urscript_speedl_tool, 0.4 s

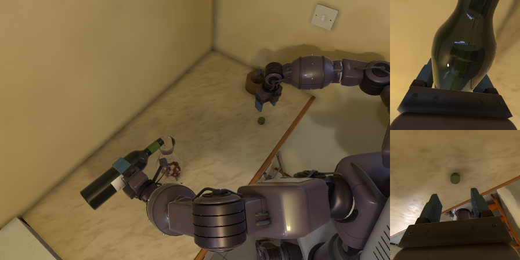R 291 942 840, 0 100 0, 89 0 47, 62. L -244 827 461, -76 1 65, 4 100 2, 72. Camera 1063, -1 80 60, 100 1 0

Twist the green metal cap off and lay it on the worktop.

speedl(in_tool([0.000, 0.000, 0.000, 0.00, 0.00, 0.00]), a=5) # right
rq_move(86) # right
speedl(in_tool([0.001, -0.009, 0.002, 0.01, 0.00, 0.08]), a=5) # left
rq_move(86) # left
